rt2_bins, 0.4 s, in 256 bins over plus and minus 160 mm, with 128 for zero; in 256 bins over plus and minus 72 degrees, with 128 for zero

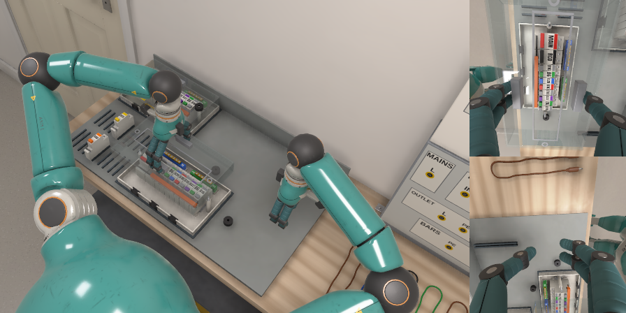R 450 -112 187, -1 0 -100, -100 -7 1, 36, tips 0 -27 145, 12 27 147, -12 26 146. L 391 218 184, 0 1 -100, 100 7 0, 103, tips 0 61 146, 12 -59 147, -12 -59 147. Base. Camera -75 -328 1126, 48 35 -80, 65 -76 6

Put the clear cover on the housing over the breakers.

0 128 126 129 128 128 128 182 128 128 128 128 128 128 128 128 128 127 128 88 128 128 128 76 128 128 128 128 128 128 128 128 128 128 128 128
